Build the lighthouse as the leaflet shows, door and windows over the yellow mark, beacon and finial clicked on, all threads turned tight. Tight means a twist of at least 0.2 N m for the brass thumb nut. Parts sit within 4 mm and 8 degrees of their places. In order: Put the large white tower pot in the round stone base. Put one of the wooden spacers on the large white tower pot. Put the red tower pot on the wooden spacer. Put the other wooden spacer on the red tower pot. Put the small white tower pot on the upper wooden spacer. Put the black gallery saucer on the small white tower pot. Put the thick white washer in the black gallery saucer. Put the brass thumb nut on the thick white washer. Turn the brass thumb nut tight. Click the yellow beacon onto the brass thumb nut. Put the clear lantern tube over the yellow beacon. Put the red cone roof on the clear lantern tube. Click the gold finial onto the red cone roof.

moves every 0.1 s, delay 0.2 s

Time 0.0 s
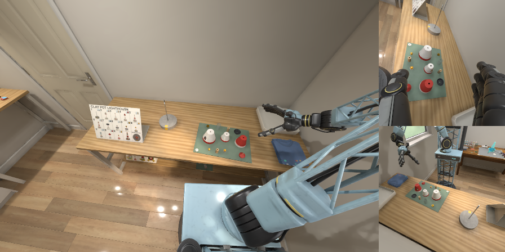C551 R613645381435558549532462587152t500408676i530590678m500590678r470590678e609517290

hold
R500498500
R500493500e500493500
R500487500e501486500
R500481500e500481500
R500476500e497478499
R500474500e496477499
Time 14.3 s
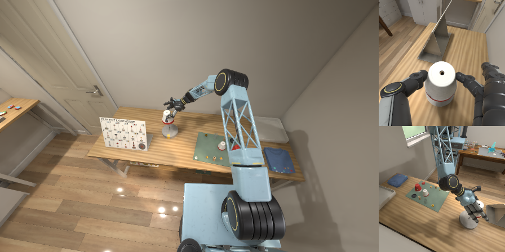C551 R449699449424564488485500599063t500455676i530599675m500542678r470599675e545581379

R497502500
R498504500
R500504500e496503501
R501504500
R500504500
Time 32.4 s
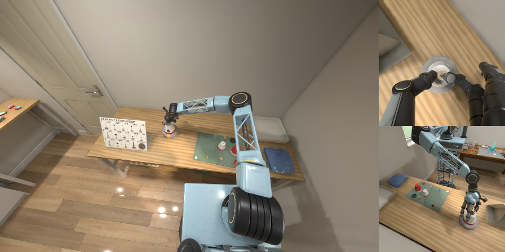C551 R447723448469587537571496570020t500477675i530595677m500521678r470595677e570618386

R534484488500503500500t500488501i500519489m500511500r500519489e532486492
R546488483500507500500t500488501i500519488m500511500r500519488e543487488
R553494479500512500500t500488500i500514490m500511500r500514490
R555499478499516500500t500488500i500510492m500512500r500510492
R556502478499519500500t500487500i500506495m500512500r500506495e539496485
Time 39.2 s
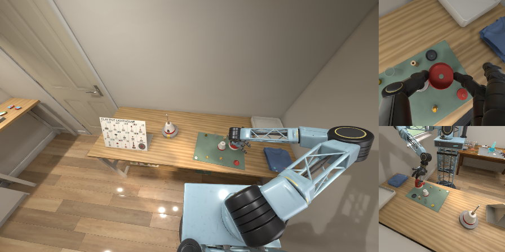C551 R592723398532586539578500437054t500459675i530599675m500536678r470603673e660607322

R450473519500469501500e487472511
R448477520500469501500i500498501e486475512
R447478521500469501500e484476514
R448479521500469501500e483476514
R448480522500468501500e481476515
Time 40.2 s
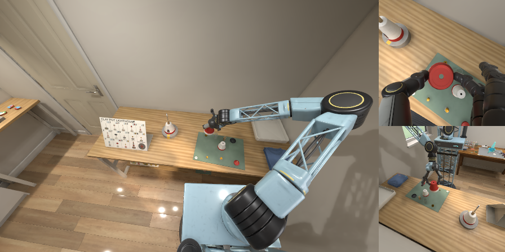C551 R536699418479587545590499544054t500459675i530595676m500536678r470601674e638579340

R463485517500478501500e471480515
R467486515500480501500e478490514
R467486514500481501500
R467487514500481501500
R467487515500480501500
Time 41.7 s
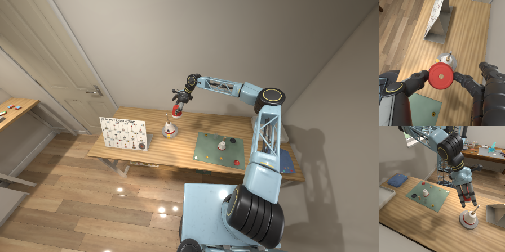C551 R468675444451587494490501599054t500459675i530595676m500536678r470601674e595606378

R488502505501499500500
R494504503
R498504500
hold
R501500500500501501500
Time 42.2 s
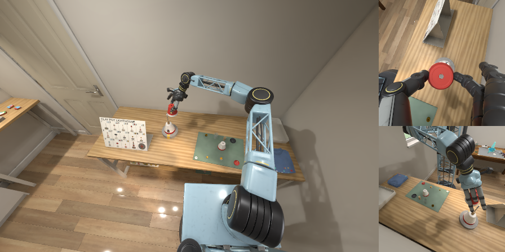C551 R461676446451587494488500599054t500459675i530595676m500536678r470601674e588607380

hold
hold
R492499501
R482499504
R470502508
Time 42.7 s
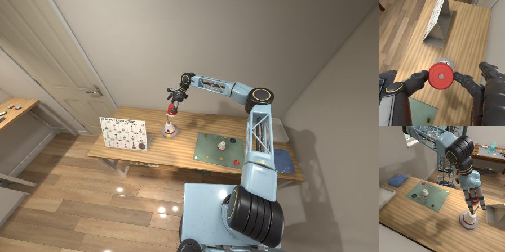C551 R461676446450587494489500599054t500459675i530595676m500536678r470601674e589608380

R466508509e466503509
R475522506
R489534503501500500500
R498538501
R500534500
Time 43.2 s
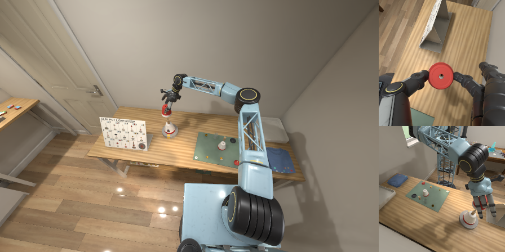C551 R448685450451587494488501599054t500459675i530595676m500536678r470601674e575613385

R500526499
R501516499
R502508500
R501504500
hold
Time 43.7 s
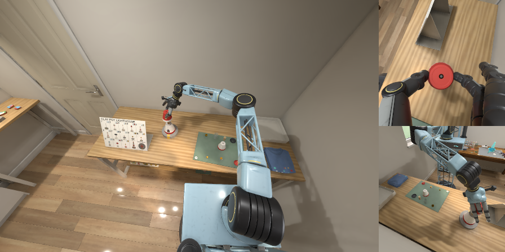C551 R447697450450587494488500599054t500459675i530595676m500536678r470601674e574620385

hold
hold
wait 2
R500501500
R500503499
R500505499
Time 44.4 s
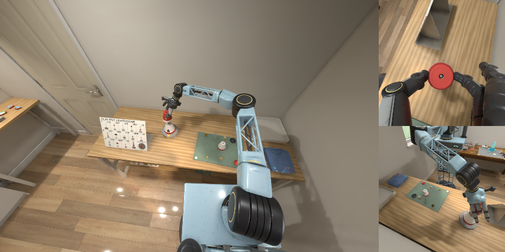C551 R447698450450587494488500599054t500459675i530595676m500536678r470601674e574620385

R500505500
R501505500
R501505500
R500504499
R500501499
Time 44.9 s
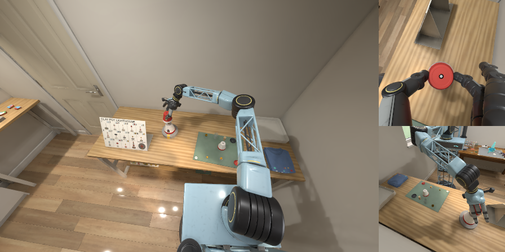C551 R447701450450587494488500599054t500459675i530595676m500536678r470601674e574622385

hold
hold
hold
R500509500
R500521500
R500532500
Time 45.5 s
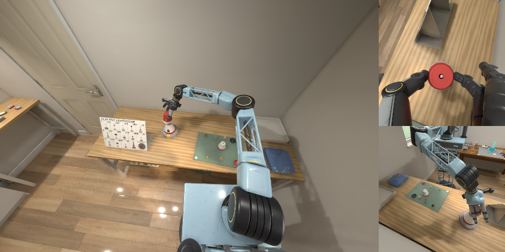C551 R447703450450587494488500599054t500459675i530595676m500536678r470601674e574623385

R500536500
R501534500
R501530499
R500521499
R500513500
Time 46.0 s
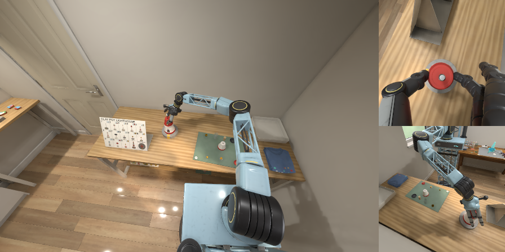C551 R447721449450587494488500599054t500459675i530595676m500536678r470601674e572634385

R500505500
hold
hold
R500501500t500516497m500477494r500505497
Rt500505499m500492499r500502499
Rt500499500m500500501r500501500
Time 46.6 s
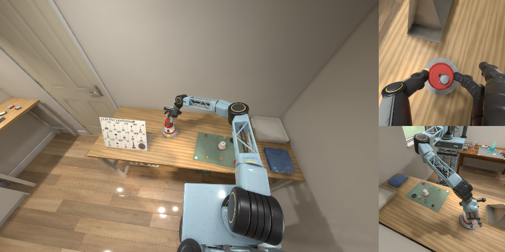C551 R447724449450587494488500599054t500459675i530595676m500536678r470601674e572636385

Rm500501500r500499500
Rt500499500
R500499500m500500499r500497502
R500493500t500497500i500505497m500503500r500501500
R502486499t500493500i500514493m500508500r500510494e502487501
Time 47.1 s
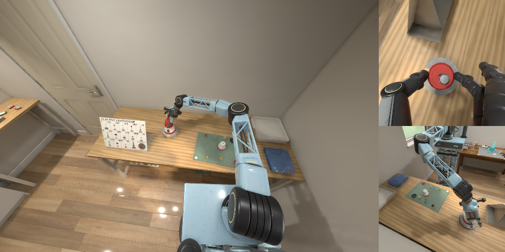C551 R447724449450587494488500599059t500457676i530595676m500539678r470601674e571636385

R512480497t500492500i500519489m500509500r500511493e513483499
R525478495500502500500t500495500i500519488r500516489
R543482492500509500500t500498500i500515489m500503500r500509493
R555486489499516500500i500510492
R559492487499521500500i500506495r500505496
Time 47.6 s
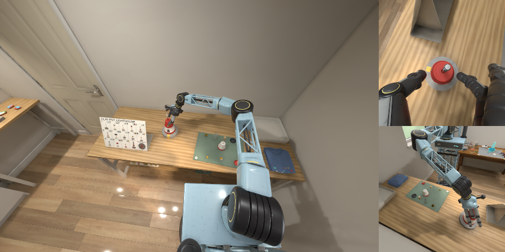C551 R455716448450587496491499600074t500450676i530616664m500547678r470614666e584627383

R556496487499525500500r500507495
R551499488500526500500i500502498r500506495
R547499489500524500500r500506495
R545500490499522500500r500506495
R543501491499521500500
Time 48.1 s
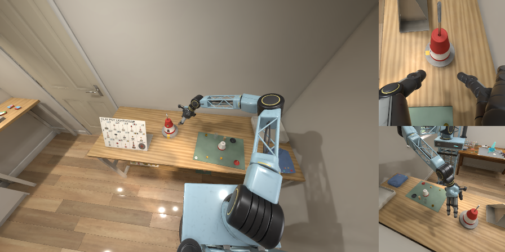C551 R484713443453586518534499594074t500450676i530624658m500548678r470620661e608605372

R539501491500520500500
R537501491500519500500e516482485
R540501491499520499500e534509481
R546502491499523499500e537514479
R548501490500525500500e533510478
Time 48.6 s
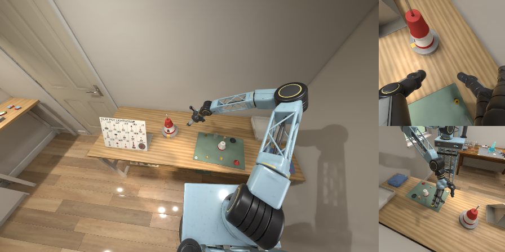C551 R507714438462586534567500574074t500450676i530624657m500548678r470624657e620594362

R551501488501527500500e534510475
R558502487500530499500e535512473
R562502488500532499500e530512475
R561502488500532499500e527511476
R560503488500532499500e523509478
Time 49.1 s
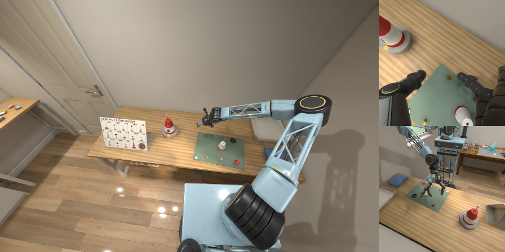C551 R536714433483586548595500532074t500450676i530624657m500548678r470624657e638599349

R560504488500532499500e518507481
R560505488500529499500e518506480
R557506489500525499500e517505480
R548507491500518499500e513503483
R537509493499510499500e510504486
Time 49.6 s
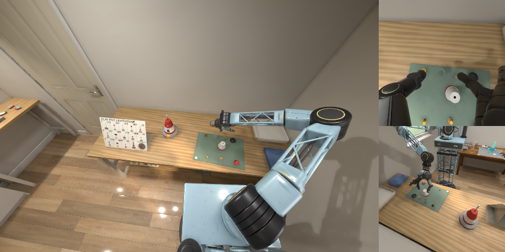C551 R569716427511586550597501477074t500450676i530624657m500548678r470624657e650604336

R523511495499504499500e507506491
R512511497e504507496
R506508499500501499500
R502504500
R500502500
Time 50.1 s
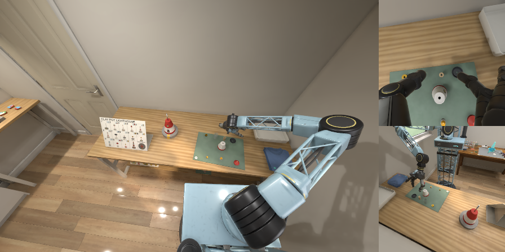C551 R584721424518586547593500464074t500450676i530624657m500548678r470624657e654607331

hold
hold
hold
R500507500t500504500m500497500
R500515500t500507500m500493500
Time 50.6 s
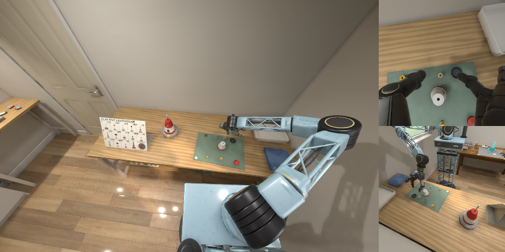C551 R584722424519586547593500463074t500450676i530624657m500548678r470624657e654607332

R500524500t500510500m500490500
R499530500t500511500m500489500e501525504
R499535500t500512500m500488500e501530504
R499537500t500502500m500496500e499530505
R499537500t500509498i500495504m500487497r500497502e498530505
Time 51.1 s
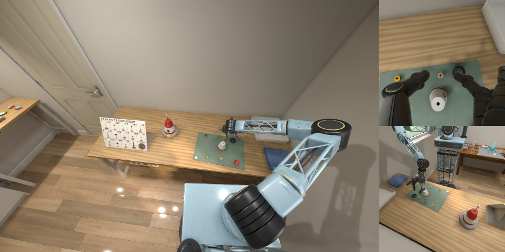C551 R585736425519586547593500463050t500462676i530624657m500535678r470624657e654618334

R500536499t500502500i500501500m500498500r500500499
R500532499t500501500i500501499m500499500
R500526500t500507499i500498502m500491498r500502498
R500520499t500500501i500501499m500501501r500505495e499517500
R500513500t500502500i500501500m500498500e500512499
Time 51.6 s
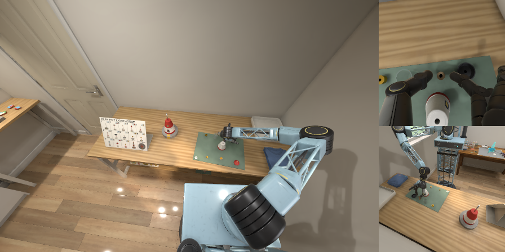C551 R584754425519586547593500463037t500467675i530623658m500527677r470619662e652631337

R500507500t500499501i500502498m500506502r500505496e500508499
R499503500e500503500
R500501500r500505496
Rr500504497
hold
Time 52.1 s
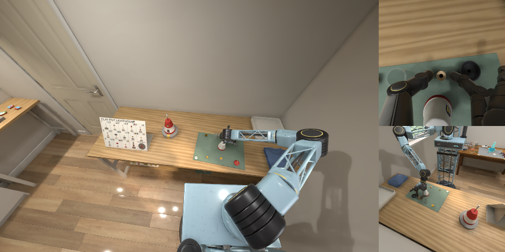C551 R584757425519586547593500463038t500468676i530624657m500530678r470623659e652635337

hold
R500500499500499500500t500504500m500496500
Rt500505500m500494500
Rt500505500
R500500500t500505500m500494500
Rt500505500m500494500
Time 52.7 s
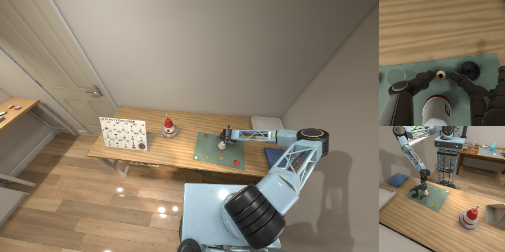C551 R585757424519586548593500464030t500472676i530624657m500525678r470624658e652634336

Rt500505500m500494500
Rt500505500m500494500
Rt500502500m500494500
Rt500503498i500499501m500493497r500500499
Rt500508497i500495504m500487494r500497503
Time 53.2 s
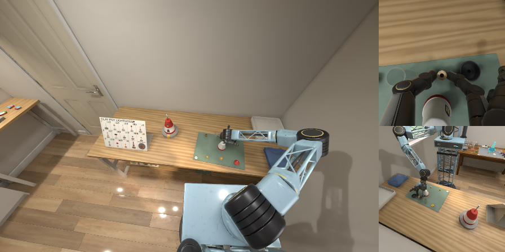C551 R585757424519586548593500464019t500477676i530624657m500519679r470624658e652634336

Rt500512495i500493506m500483492r500493506
Ri500492506r500492506
R500498500t500512496i500492506r500491507
R500490500i500492506r500493505
R498480500i500492505r500493504
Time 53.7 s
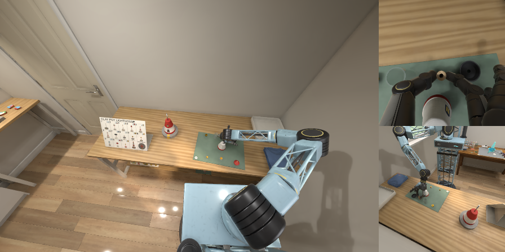C551 R585757424519586547593500464016t500477675i530616664m500517677r470614666e652634336

R490469501i500492505r500496503e499479503
R479463504500499500500i500492505r500495503e495478508
R463464506500497500500i500492505r500495503
R451468508500495500500i500492504r500499500e479483526
R445472508499492500500i500491504e476486528
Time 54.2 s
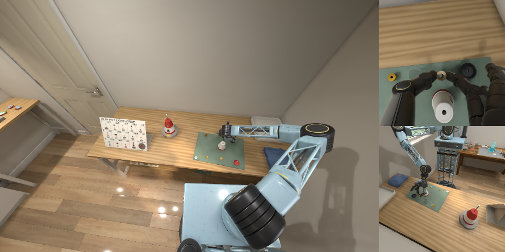C551 R575741426517586548594500466016t500478675i530603672m500517678r470602674e649624340

R444473509499490500500e474486528
R443473509500490500500e471485529
R442474508500490500500e471487527
R443473509500490500500e471486525
R444473508500490500500e470486524
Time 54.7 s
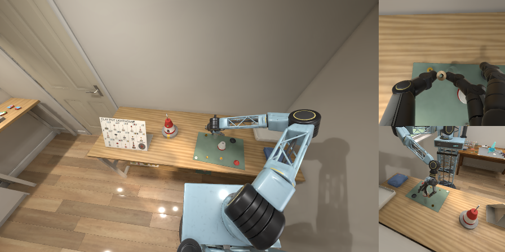C551 R545727430509586550598500482016t500478675i530595676m500517678r470601675e635616355

R444473509500490500500e467486524
R443474509500490501500e468487522
R443474509500490501500e466489521
R444473509500489500500e467487519
R443473509500489500500e465487518
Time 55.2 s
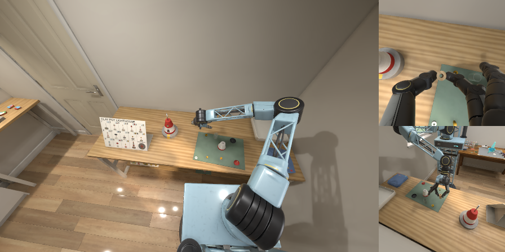C551 R514712434500586551600500500016t500478675i530595676m500517678r470601675e617609368

R443473508500490501500e464489517
R444473508500490501500e463491516
R444473509500490501500e464490514
R444474509500490501500e462491513
R444474509501490500500e462492512
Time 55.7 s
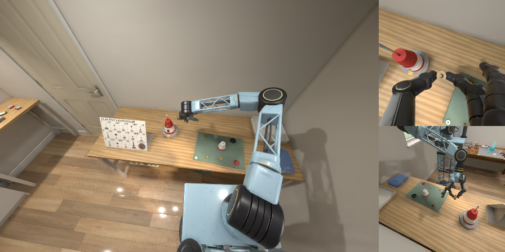C551 R482698438490586550598500520016t500478675i530595676m500517678r470601675e597603377

R446474508501491500500e462493511
R450476507500494501500e464494509
R459482506500496501500e468497507
R469489505e475499505
R480498503e482503504
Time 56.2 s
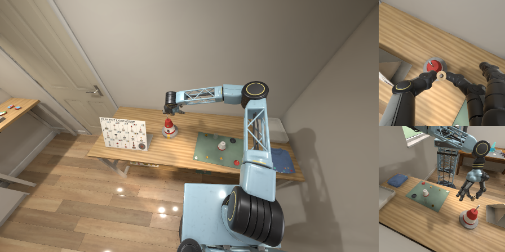C551 R455685442484586548595500533016t500478675i530595676m500517678r470601675e576599382

R488504501
R495506501
R499504501
hold
R500501500
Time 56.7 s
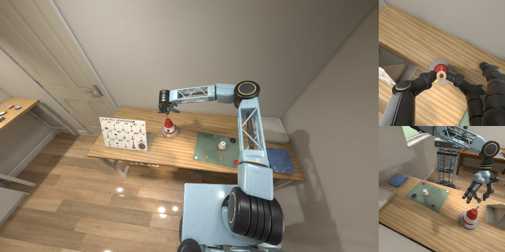C551 R448686443483586548594500533016t500478675i530595676m500517678r470601675e570600383

hold
hold
R501500499
hold
hold
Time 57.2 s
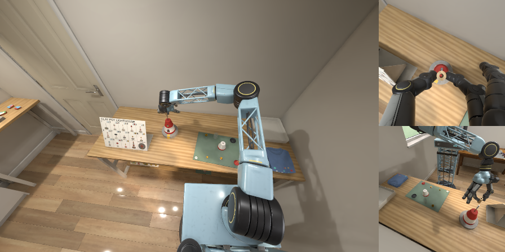C551 R448686443483586548594500533016t500478675i530595676m500517678r470601675e570601383

hold
R500500501
R499500503501500499500
R499500505
R498501505501500499500
R499501505500500498500
R499500505
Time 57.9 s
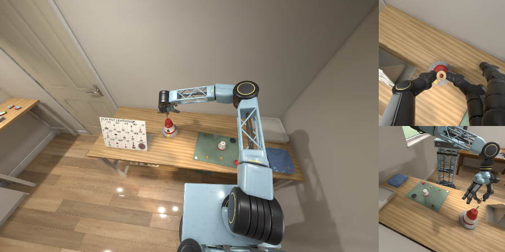C551 R448686444484586549594499533016t500478675i530595676m500517678r470601675e569600384

R498500505501500499500
R499501504
R499501504501500499500
R499502503
R499504502
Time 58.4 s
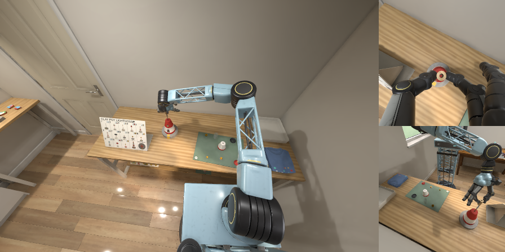C551 R447687447486586550594496533016t500478675i530595676m500517678r470601675e566600384

R500505502
R501505501
R501505500
R500504499
hold
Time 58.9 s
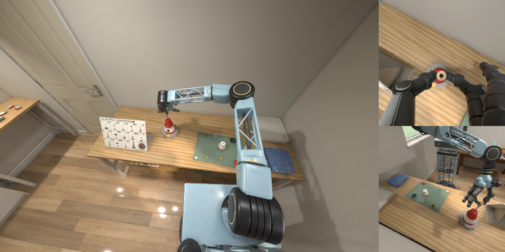C551 R447689448486586550594496533016t500478675i530595676m500517678r470601675e565602384

Rt500512496m500485495
hold
hold
R501510500e500510502
R501520500
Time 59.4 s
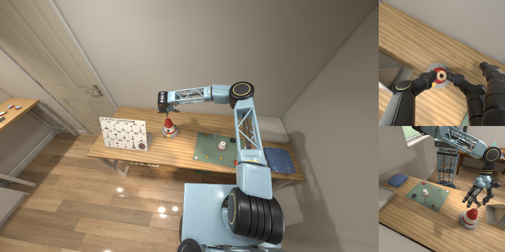C551 R447690448486586550594496533016t500478675i530595676m500518678r470601675e565602384

R501531501
R500535500
R501535499
R501529500e499518502
R501520500e498516502
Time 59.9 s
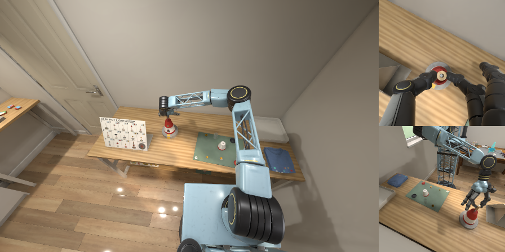C551 R447704448487586550594496533016t500478675i530595676m500517678r470601675e564611386

R500513500
hold
R501503499
R501503500
hold
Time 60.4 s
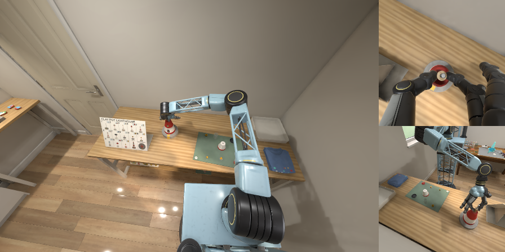C551 R447712448486585550594496533016t500479675i530595676m500517678r470601675e563616387

R500500500
hold
hold
hold
R500500500m500483493
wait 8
R501502500t500506498m500491497r500504498
R501503500t500501500m500499500r500501500
Rt500499500m500501500
R501501500
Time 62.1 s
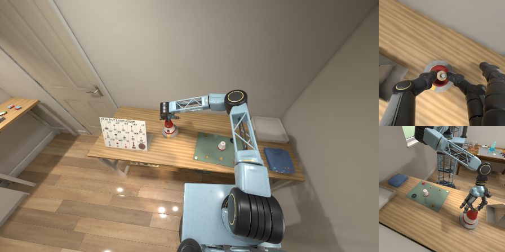C551 R447712448486586550594496533016t500478675i530595676m500518678r470602674e563615386

R501494500t500499500
R500486500t500499500m500501500r500501499
R500477500500499500500t500496500i500505498m500506500r500506497
R501469500t500491500i500515492m500509500r500508495
R507459498t500489500i500517491m500511500r500515490e511478496
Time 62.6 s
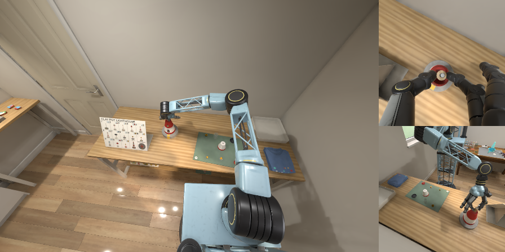C551 R447708448486586550594496533021t500476676i530595676m500520679r470598676e564612386

R516456494t500488500i500516490m500511500r500519487
R534473489499498500500t500488500i500513491m500511500r500516489
R549496483499496500500t500488500i500512491m500512500e553490487
R557513481499494500500t500488500m500512500r500506495e559501485
R558518481499493500500t500492500i500505496r500507494e561501481
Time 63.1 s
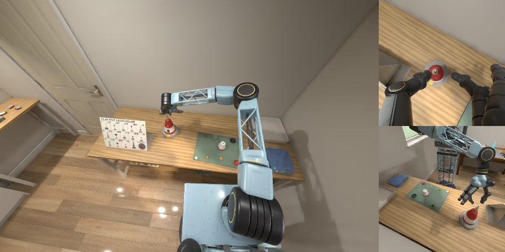C551 R457691445485586549593496536052t500461676i530618663m500536679r470617664e580601382

R556519480498493501500t500497500e560502478
R556518480498492501500e558503475
R557518481498492500500e555503473
R557519481498492500500e553503470
R555519480498493500500e550501468
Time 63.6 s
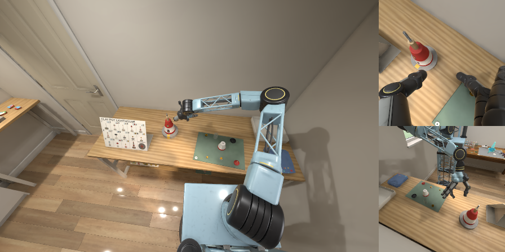C551 R488700434478586546588497548070t500452676i530625657m500546679r470624657e611602370

R555518480498493500500e549500465
R556518481498492500500e546499463
R556518481499492500500e542497462
R556518481499493500500e538495461
R555518480498493500500e534493461
